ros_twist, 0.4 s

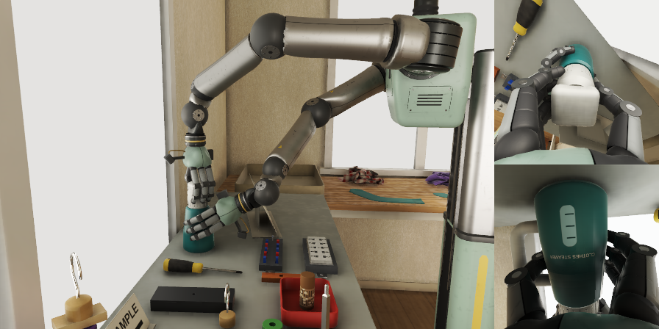R 664 201 71, 88 13 -45, -15 99 0, 72, tips 0 -47 145, 23 46 146, 0 42 147, -23 35 146. L 660 198 162, 0 0 -100, 75 -66 0, 51, tips 0 33 144, 23 -26 146, 0 -36 146, -23 -27 146. Base. Camera 224 1163 436, 28 -95 -17, -96 -28 0

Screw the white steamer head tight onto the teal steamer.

right_twist: {linear: {x: 0.000, y: 0.000, z: 0.000}, angular: {x: 0.00, y: 0.00, z: 0.00}}
right_gripper: {position: 0.057}
right_thumb: {thumb_x: 0.000, thumb_y: 0.000, thumb_z: 0.000}
right_index: {index_x: 0.000, index_y: 0.000, index_z: 0.000}
right_middle: {middle_x: 0.000, middle_y: 0.000, middle_z: 0.000}
right_ring: {ring_x: 0.000, ring_y: 0.000, ring_z: 0.000}
left_twist: {linear: {x: -0.004, y: -0.003, z: -0.001}, angular: {x: 0.00, y: 0.00, z: -1.92}}
left_gripper: {position: 0.036}
left_thumb: {thumb_x: 0.000, thumb_y: 0.000, thumb_z: 0.000}
left_index: {index_x: 0.000, index_y: 0.000, index_z: 0.000}
left_middle: {middle_x: 0.000, middle_y: 0.000, middle_z: 0.000}
left_ring: {ring_x: 0.000, ring_y: 0.000, ring_z: 0.000}
cmd_vel: {linear: {x: 0.000, y: 0.000}, angular: {z: 0.000}}
